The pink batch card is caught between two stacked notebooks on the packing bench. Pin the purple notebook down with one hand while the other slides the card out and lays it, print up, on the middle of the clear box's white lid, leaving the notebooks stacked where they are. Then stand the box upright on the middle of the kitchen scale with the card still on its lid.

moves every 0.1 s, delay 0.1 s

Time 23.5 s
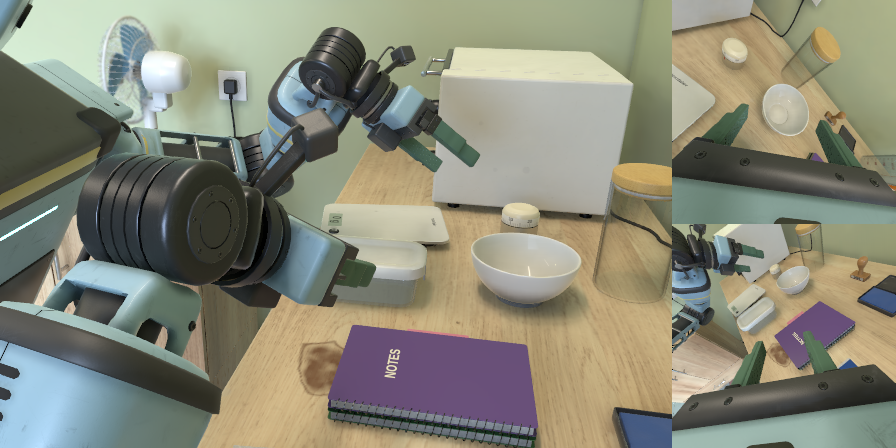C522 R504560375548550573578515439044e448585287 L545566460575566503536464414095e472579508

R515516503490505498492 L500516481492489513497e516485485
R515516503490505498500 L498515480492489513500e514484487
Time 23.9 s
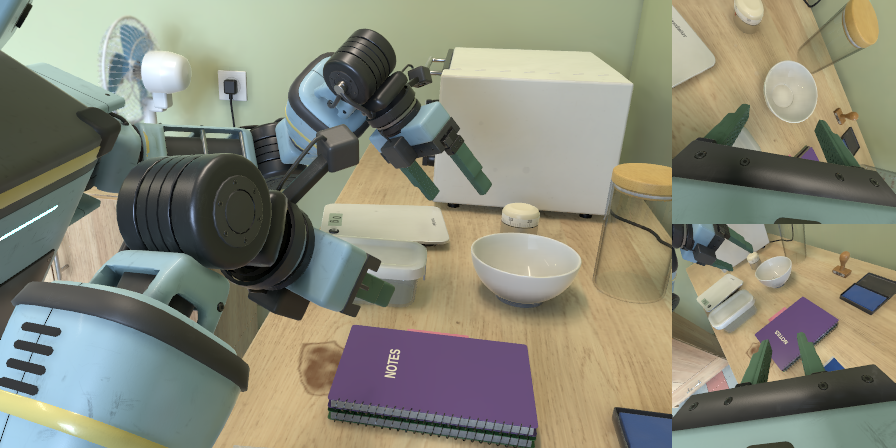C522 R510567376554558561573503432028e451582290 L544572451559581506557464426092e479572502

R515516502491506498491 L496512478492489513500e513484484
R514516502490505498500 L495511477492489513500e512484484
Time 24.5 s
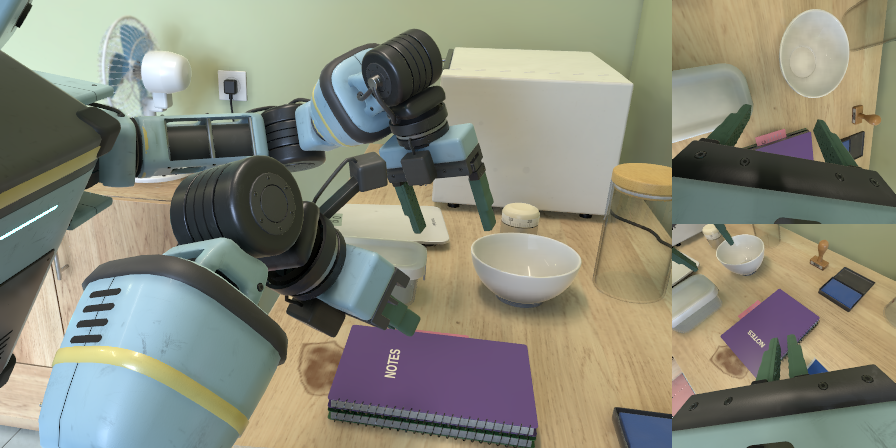C522 R520578378563567540564485425003e456580296 L540578435531595503582475449088e486561492

R513520503492504499495 L489507471492489513500e507487485
R512519502493504499500 L490510474492489513500e506492486
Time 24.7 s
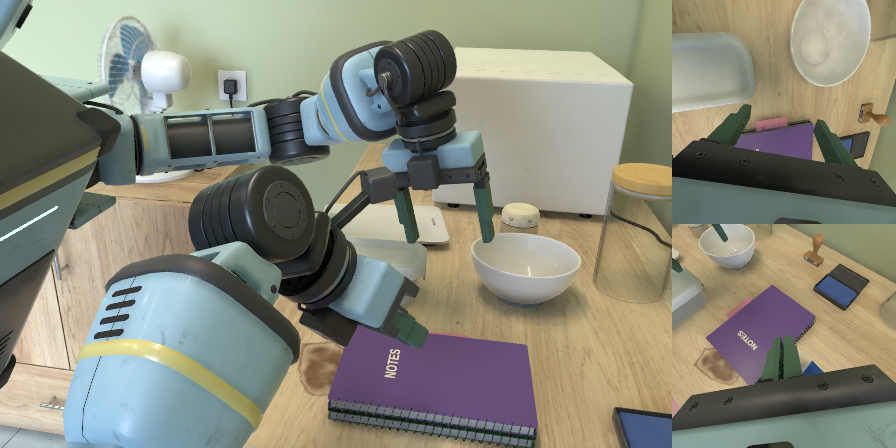C522 R523582378564569534562480424000e457579298 L537579429521598499589480458088e487558488

R511520502494503499500 L493515478493490512497e505497488
R509519502495503499500 L496518483493492510500e503498493
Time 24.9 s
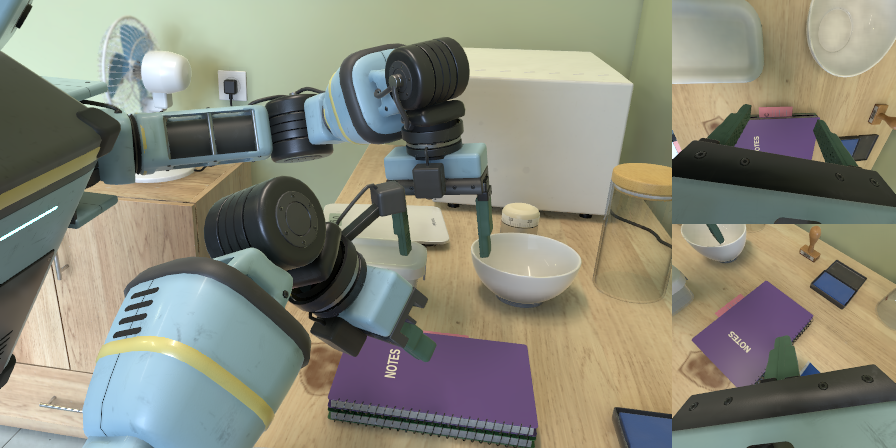C522 R524585379565570530560477423000e458580300 L536581425514599496592486464088e488558487

R508519502496502499500 L498523487494493509500e501502497
R507517502497502499500 L499526489495493508500e502510495
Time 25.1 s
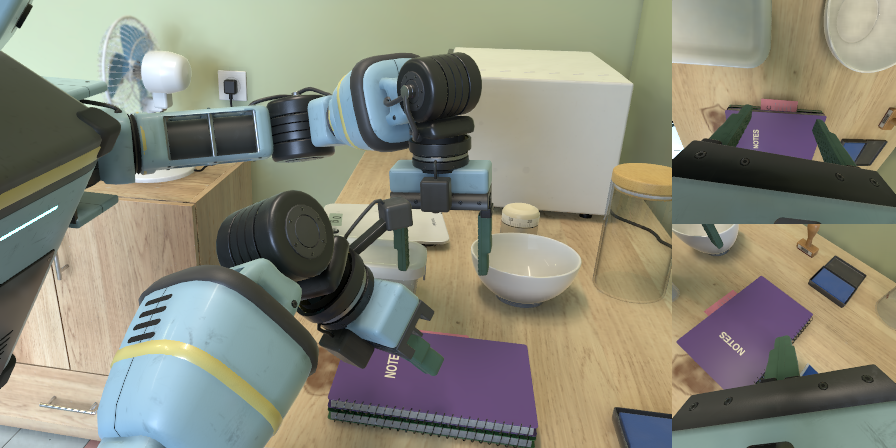C522 R526589379566570526558474423000e458581301 L535586422507599493595491470085e488557485

R506514502497502499500 L499527491495493507500
R504511501 L500523494496495506500
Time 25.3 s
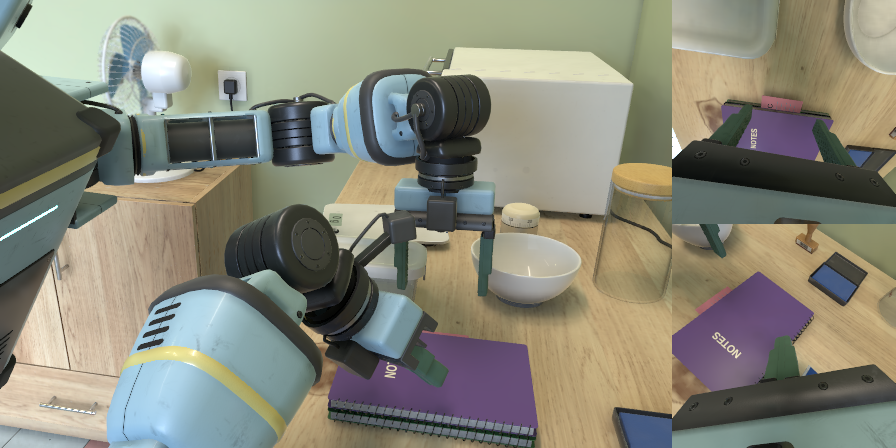C522 R528593379567571523557471423000e458582302 L535592419501599490597496475085e489559484

R502507501499500500500 L501515497497497504500
hold
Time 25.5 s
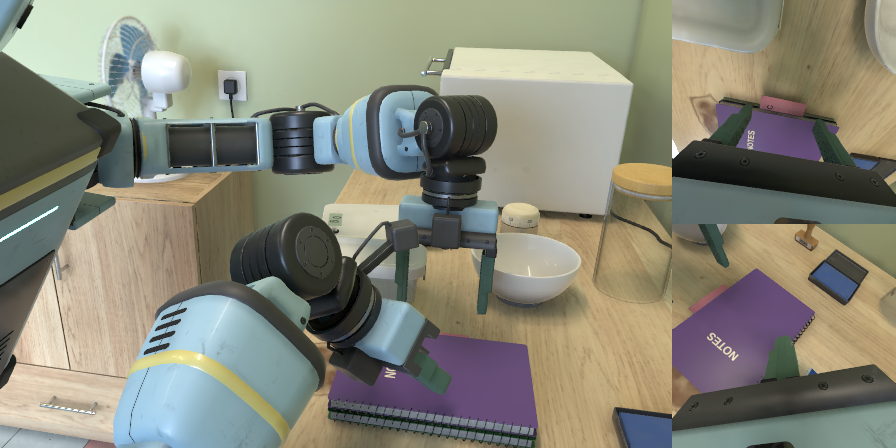C522 R529595380567571522557470423000e458583303 L535597418497599486598500479085e489563483

L500501500
hold
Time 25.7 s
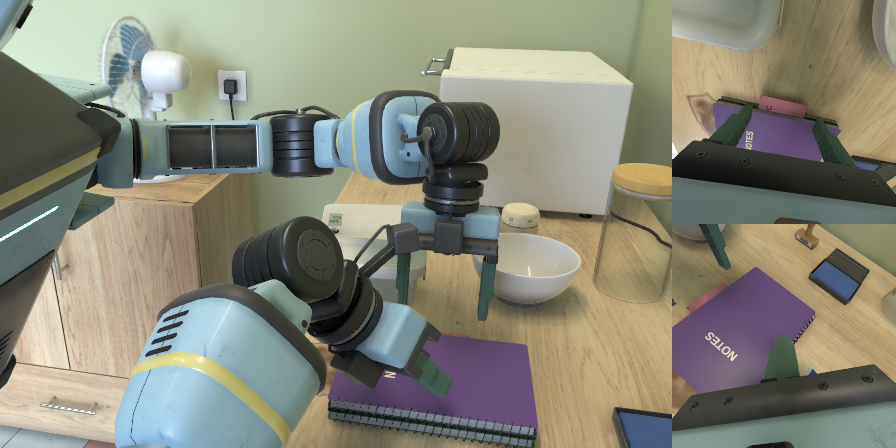C522 R529596380567571522557470423000e458583303 L535597418497599486598500479085e489563483

hold
hold
R500502500
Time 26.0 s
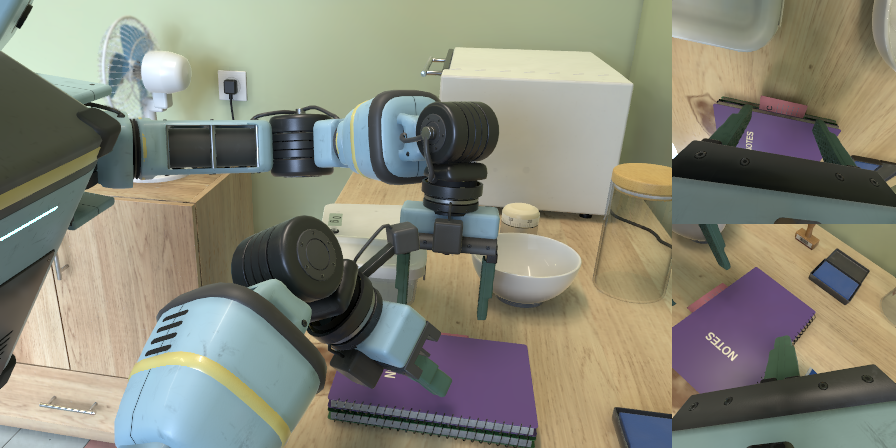C522 R529595380567571522557470423000e458583303 L535597418497599486598500479085e489563483

R500506500
R500509501
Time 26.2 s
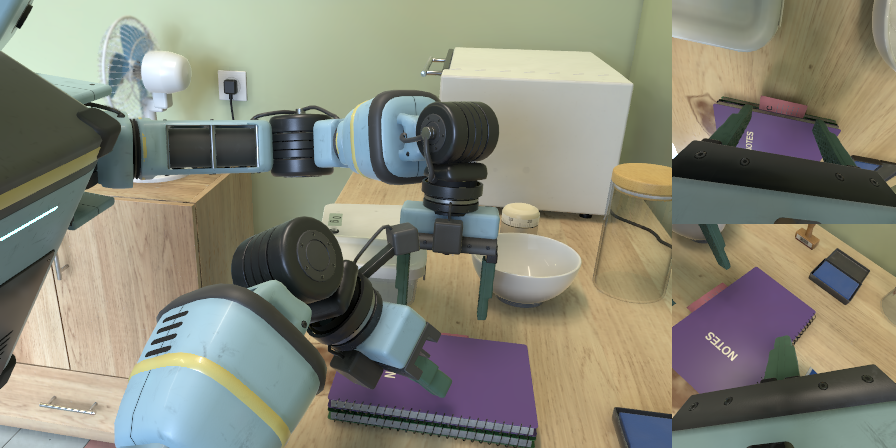C522 R529597380567571522557470423000e458584303 L535597418497599486598500479085e489563483

R501509501
R500507501
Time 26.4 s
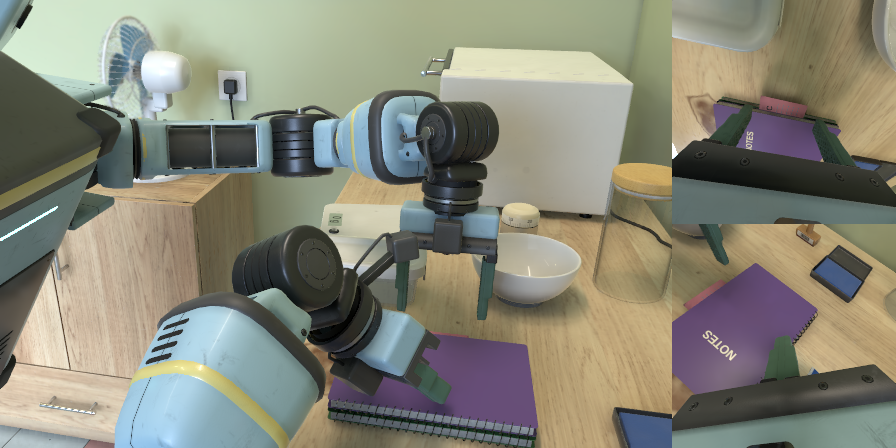C522 R529599380567571522557470423000e458585304 L535597418497599486598500479085e489563483

R500504500
R500502500
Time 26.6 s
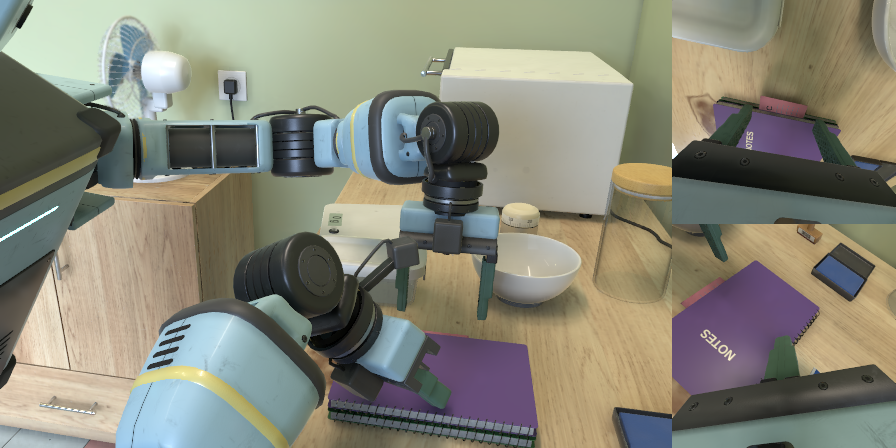C522 R529599380567571522557470423000e458585304 L535597418497599486598500479085e489563483

R500502500
hold
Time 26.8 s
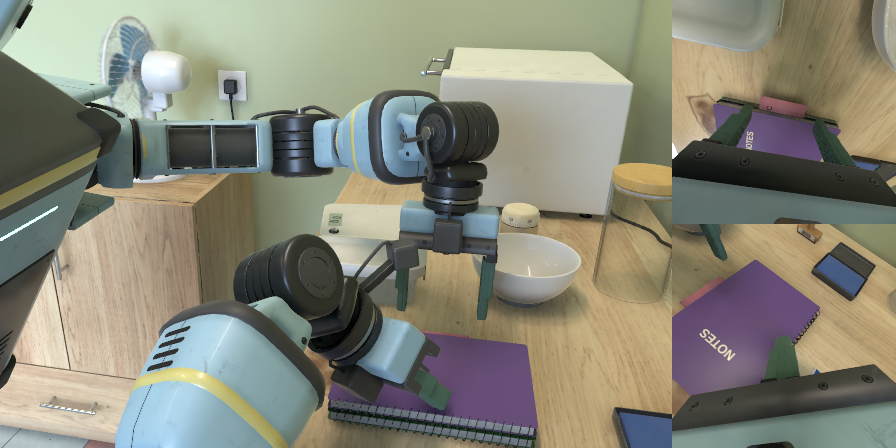C522 R529600380567571522557470423000e457585304 L535597418497599486598500479085e489563483

R500501500
hold
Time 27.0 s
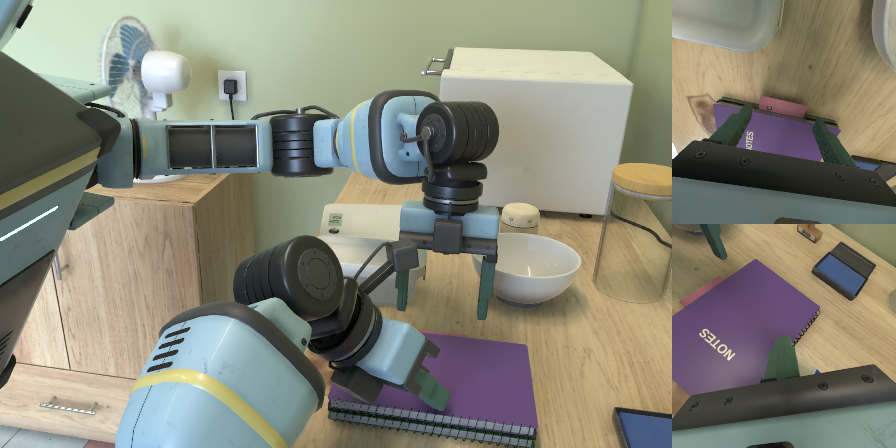C522 R529600380567571522557470423000e457585304 L535597418497599486598500479085e489563483

hold
hold
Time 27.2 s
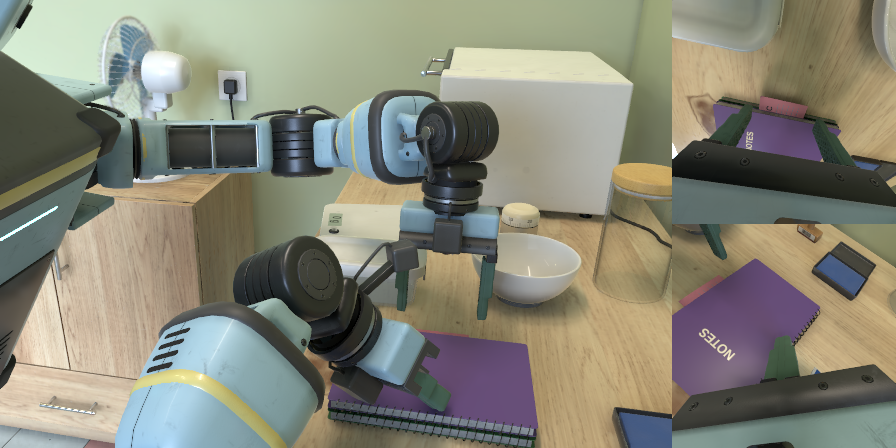C522 R529600380567571522557470423000e457585303 L535597418497599486598500479085e489563483

R500501500 L500508500
L500516501
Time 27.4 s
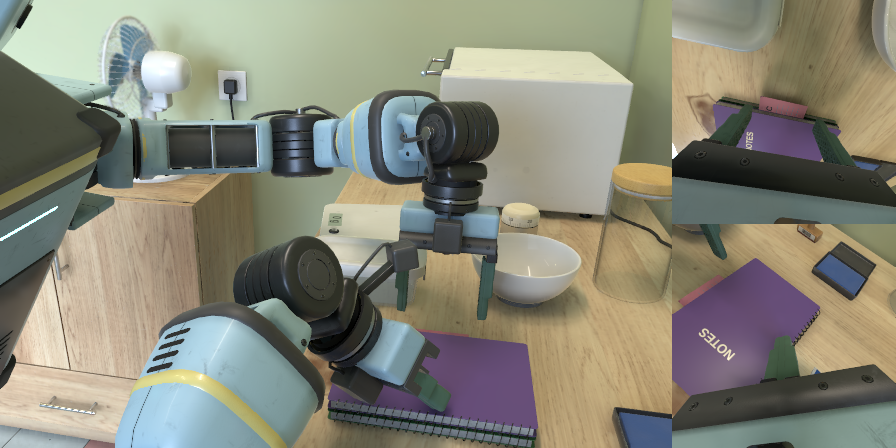C522 R529600380567571522557470423000e457585303 L535597418497599486598500479085e489563483

R500502500 L500520501
L500520501500500500497
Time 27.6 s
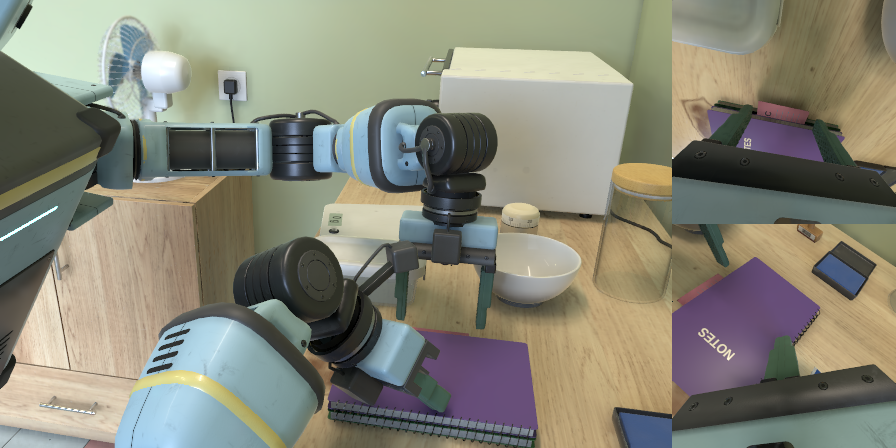C522 R529600380567571522557470423000e457586303 L535602418497599486598500479085e488566484

L499517499501500500496
L499513498
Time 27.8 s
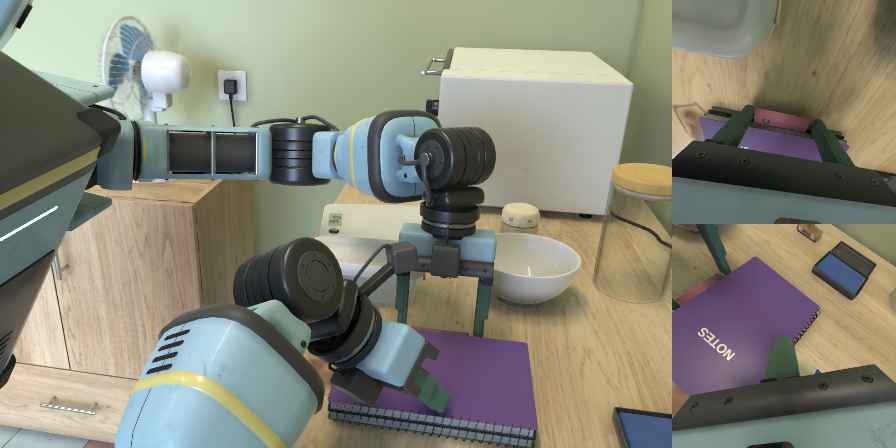C522 R529600380567571522557470423000e457586303 L535606419497599486598500480081e488567484

L499506497500500500500
R500502501 L500502499
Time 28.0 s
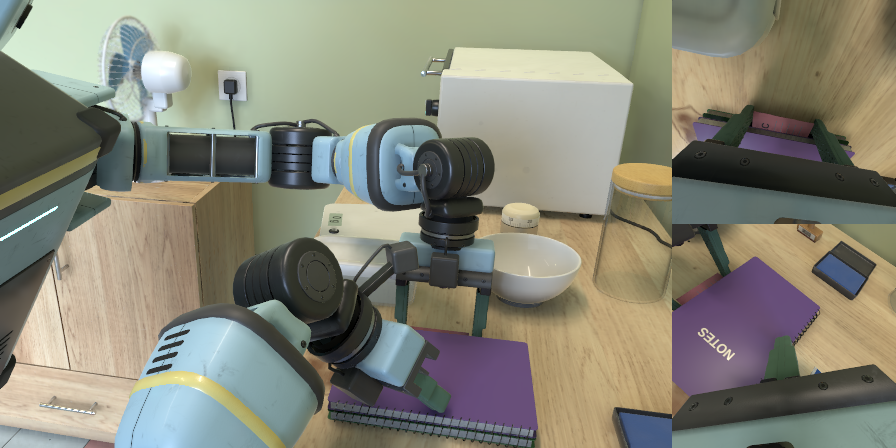C522 R529600380567571522557470423000e457586303 L535608418497599487598500480081e488568484

hold
L500500500500500500497
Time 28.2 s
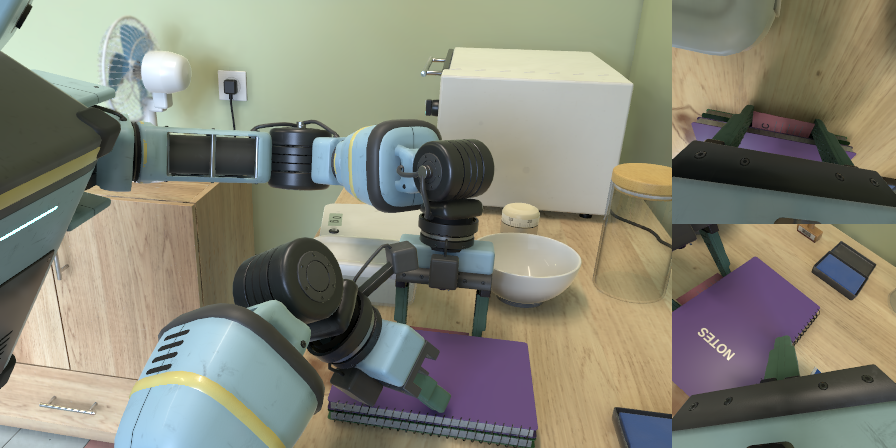C522 R529600380567570522556470423000e457586303 L534608418497599487598500480081e488568484

hold
L500500501500500500497
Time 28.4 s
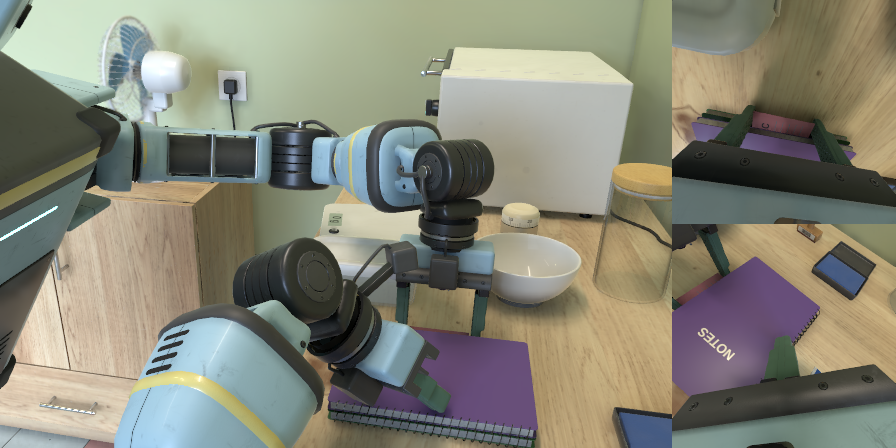C522 R529600380567570522556470423000e457586303 L534608418497599487598500480078e488568484

hold
hold
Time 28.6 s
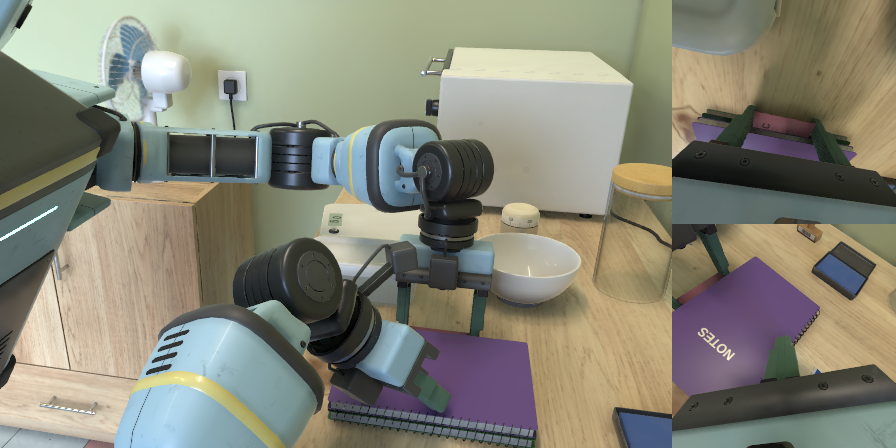C522 R529600380568570522556470423000e457586303 L534608418497599487598500480075e488568484

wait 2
L501498501502500500500
L501496502504500499500
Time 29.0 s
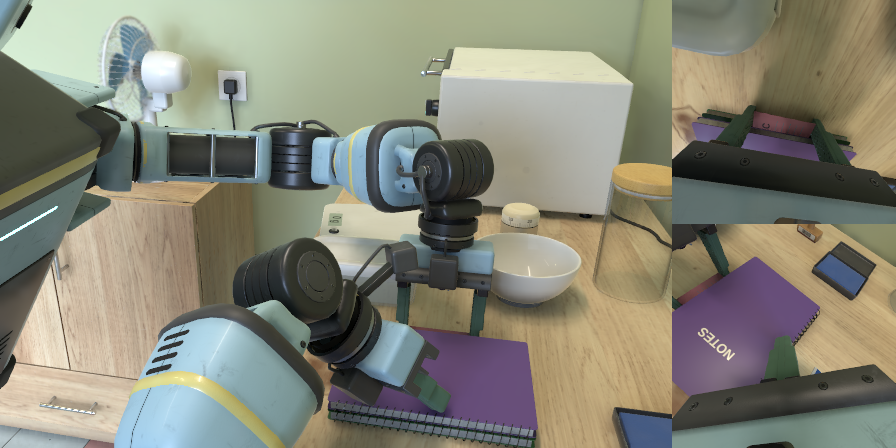C522 R529600380568570522556470423000e457586303 L534608418497599487598500479075e488568484

R500502500 L502494504506500499500
L504492507506500499500
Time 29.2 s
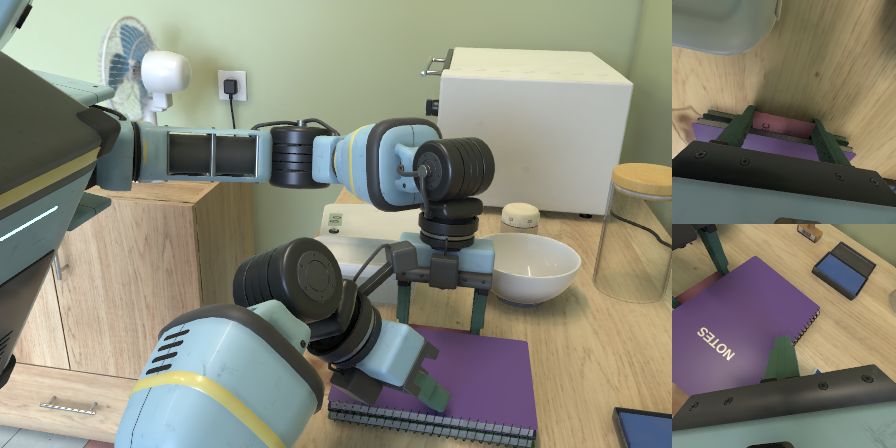C522 R529600380568570522556470423000e457586303 L535607418498600491598500479076e488568483

L508491515507500499500
L512490522509500498500
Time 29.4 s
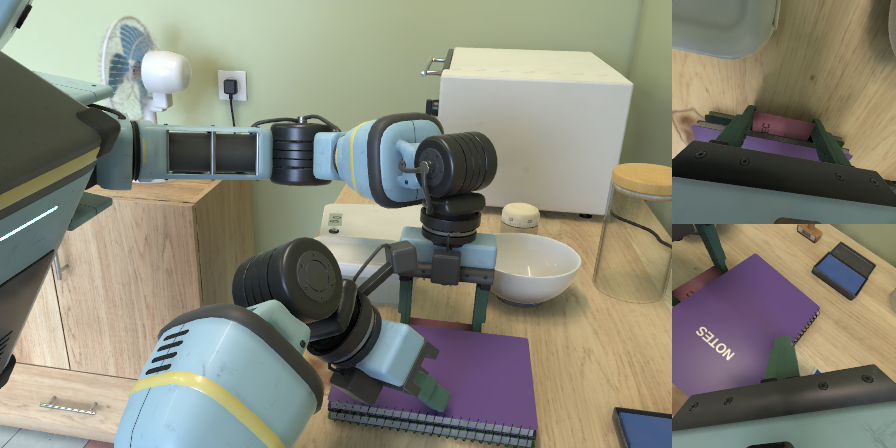C522 R529600380568570522556470423000e457586303 L536605421499600497598501479076e489565482

L512488521511500498500
L511487517512500498500e503481493
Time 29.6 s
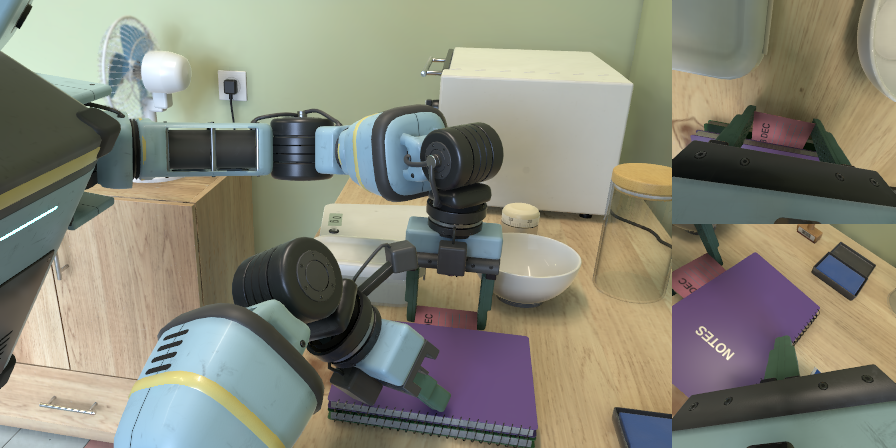C522 R529600380568570522556470423000e457586303 L539603426501600505598500480076e489563481

L510487513513500497500e504476490
L509488511513500497500e503476489
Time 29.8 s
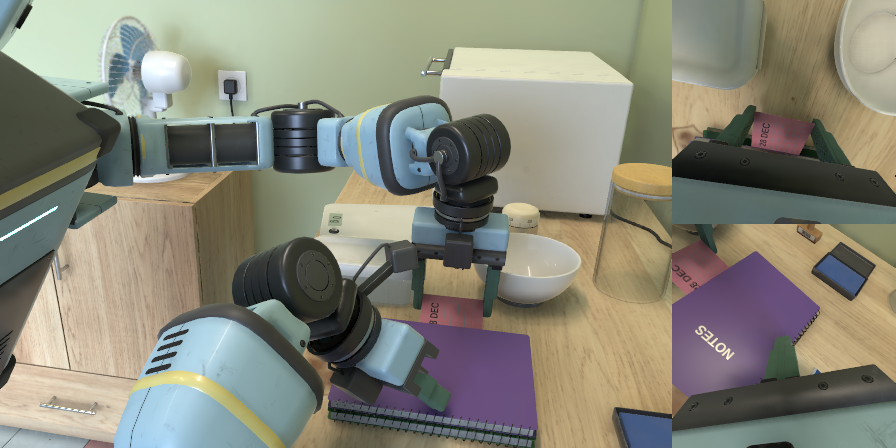C522 R529600380568570522556470423000e457586303 L541600429503599514598500479076e490557480

L506488508513500498500e502477488
L504487506513499498500e502477486
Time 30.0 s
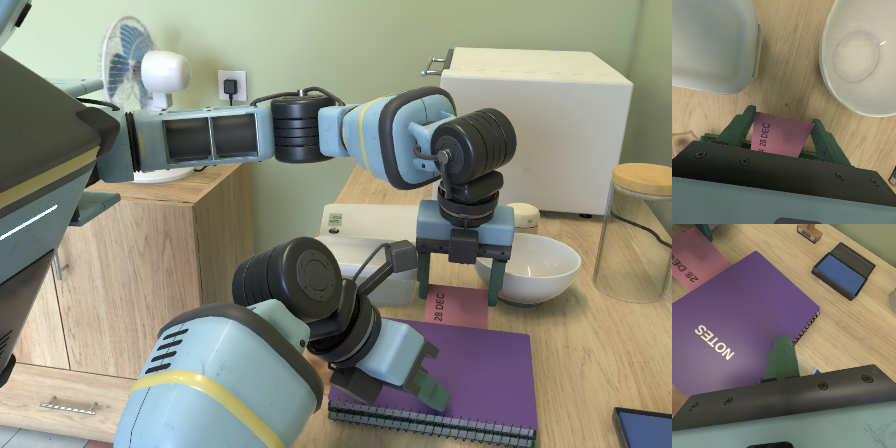C522 R529600380568570522556470423000e457585303 L542597431505597523598500479076e491552477

L503487504513499497500e503478483
Re500499500 L503486503513500497500e501479483
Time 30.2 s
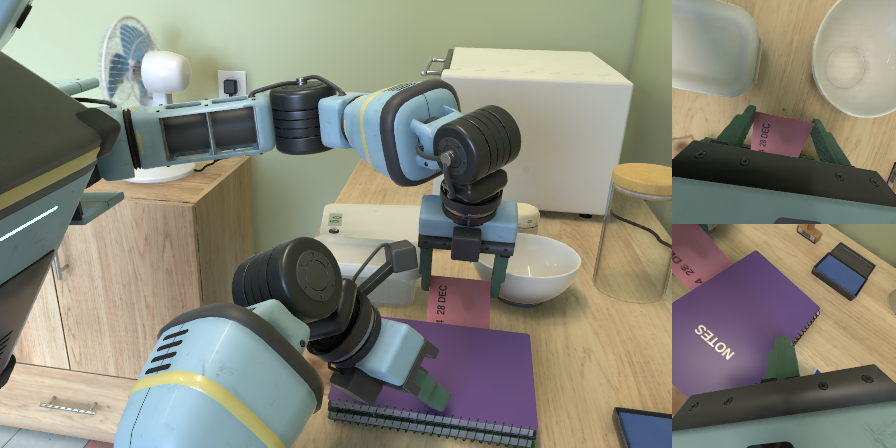C522 R529600380568570522556470423000e457586303 L543594432506594533598500480076e491548474

L502488501513500498500e500481482
L501489502513500498500e500480481
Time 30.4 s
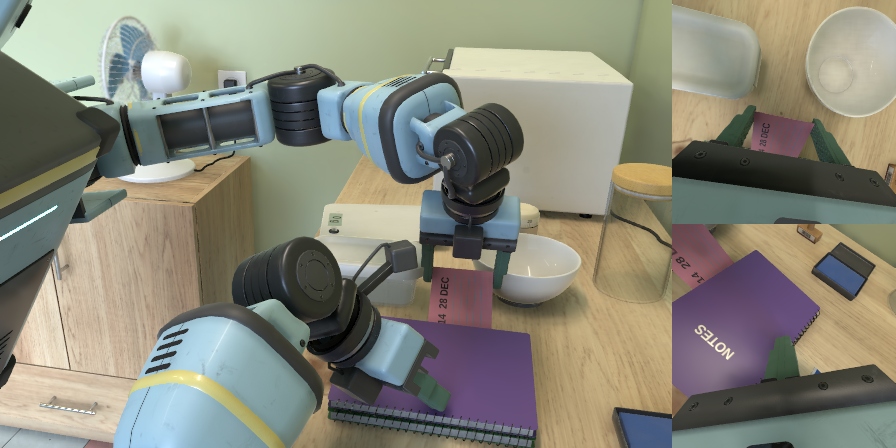C522 R529600380568570522556470423000e457585303 L543592432508591542598500480076e491544470

L499489511513501498500e497479491
L498489521510502498500e495481505
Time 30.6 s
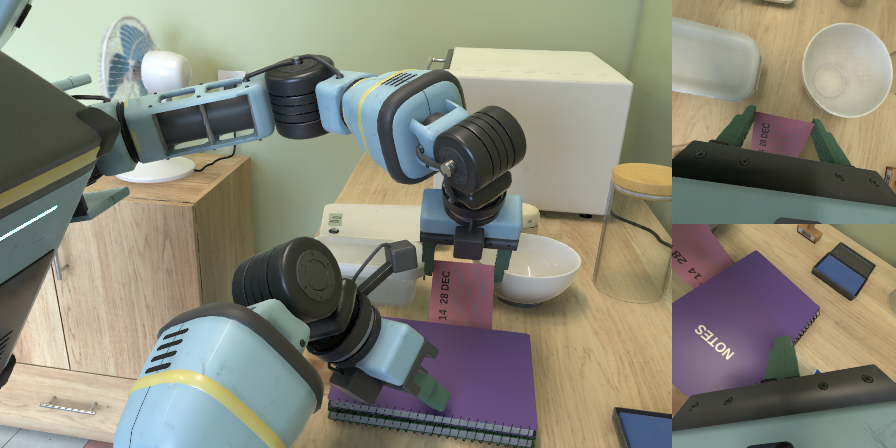C522 R529600380568570522556470423000e457585303 L543589434510586550598501480076e490539467

L499491522501505500500e492482518
R500500500 L500493517492509503500e490484526
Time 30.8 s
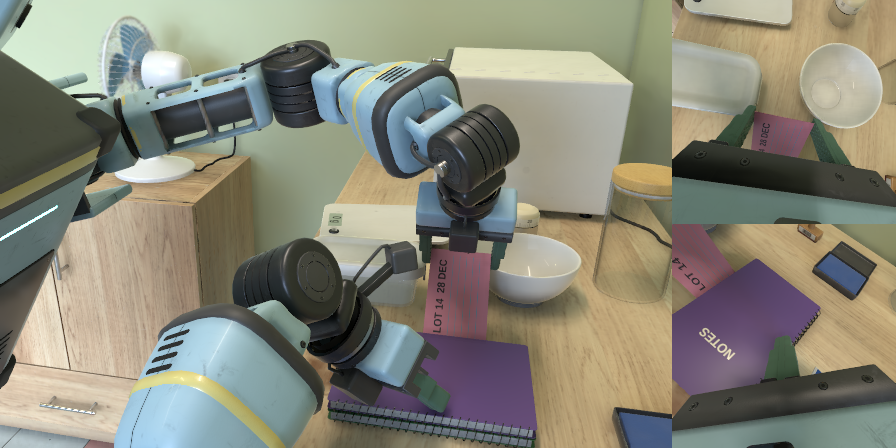C522 R529600380567570522557470423000e457585303 L543587439512585552597500476076e489535471

R500496500 L500494513487512505500e489488530
R500491500 L500494511486512505500e489493530
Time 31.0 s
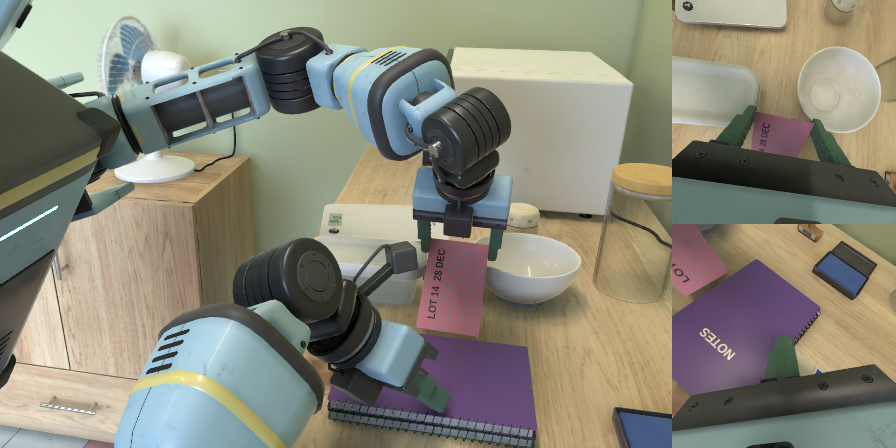C522 R529600380567571522557470423000e457585303 L543586441513588545595501470075e488534474

R500486500500501500500 L499494510486512505500
R500483499 L498495509487513506500
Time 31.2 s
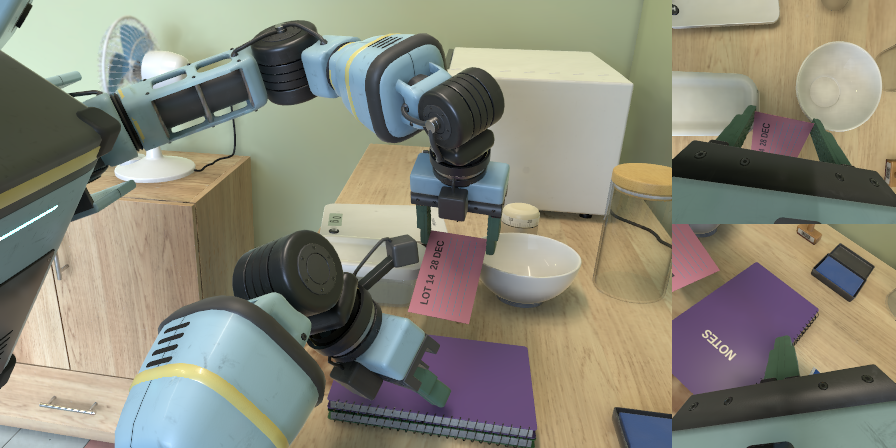C522 R529597380567571522556470423000e458584304 L543584444513594532591501459075e484532484

R498481497 L496497507490515506500
R495482494501501500500 L493500504492516506500
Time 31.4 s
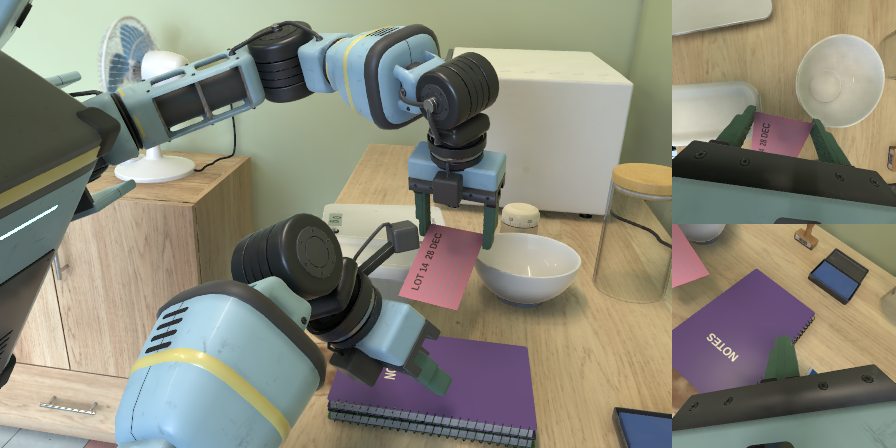C522 R529594380567571522556470423000e458583304 L543583445512596525588501452075e483532487

R491483490502502500500 L491501501493517507500
R487484486502503500500 L492501501494517507500
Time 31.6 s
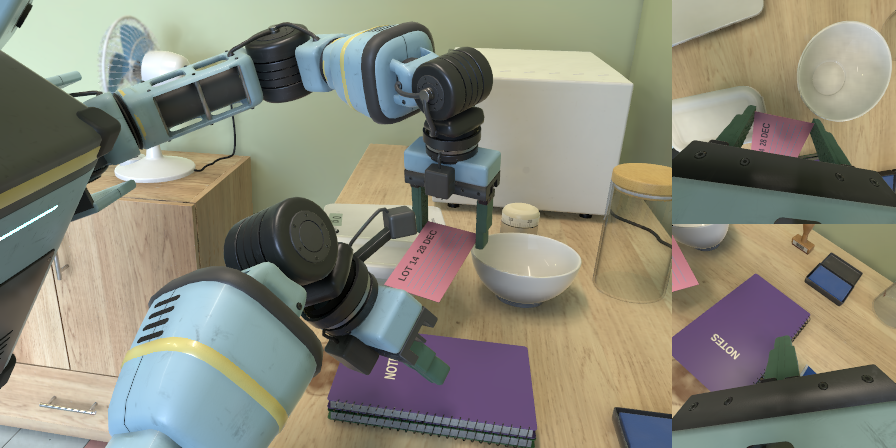C522 R526590378568570522555471422000e458580302 L541584446510598517579502439075e481534492

R484485482502504500500 L491502502495517506500
R482487480503504500500 L491502502495517506500
